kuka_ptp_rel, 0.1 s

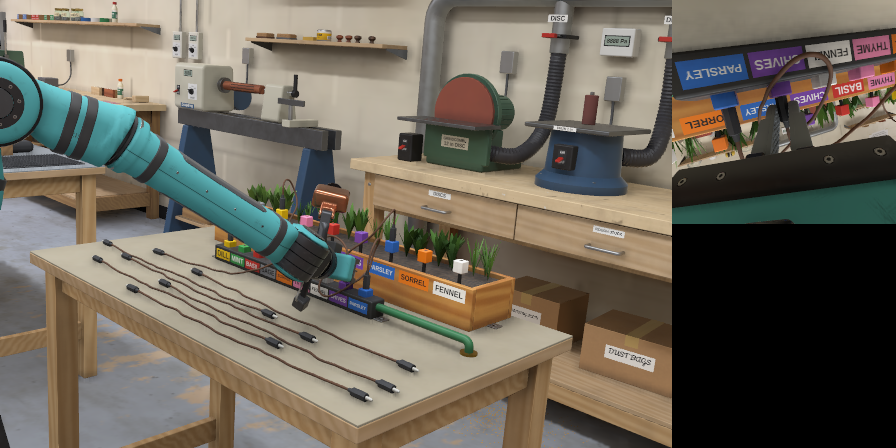R joints 26 11 112 99 33 -116, 844 -249 73, 91 15 -38, -17 99 0, 13. Camera -398 -1068 505, 81 55 -22, 57 -82 6

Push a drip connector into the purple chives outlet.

PTP_REL {A1 -0.05, A2 0.09, A3 -0.14, A4 -0.06, A5 -0.09, A6 0.05}
GRIP(23.5)
